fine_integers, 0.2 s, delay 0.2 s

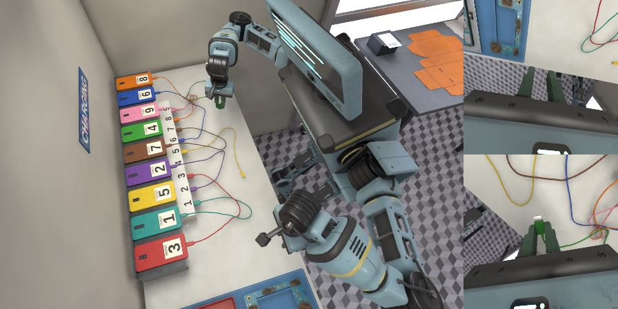R 381 -287 973, 1 1 -100, 89 -45 0, 15. L 370 342 1092, 1 2 -100, -2 -100 -2, 23. Base. Camera 566 494 1857, -15 -51 -85, -96 29 0
38145,-28731,97285,-26717,-16477,-207,1476,37014,34249,109233,-31248,357,-159,2324,0,0,0

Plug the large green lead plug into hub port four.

40525,-18969,98072,-30045,-8769,-137,0,37016,34242,109206,-31258,359,-162,2324,-2,8,4
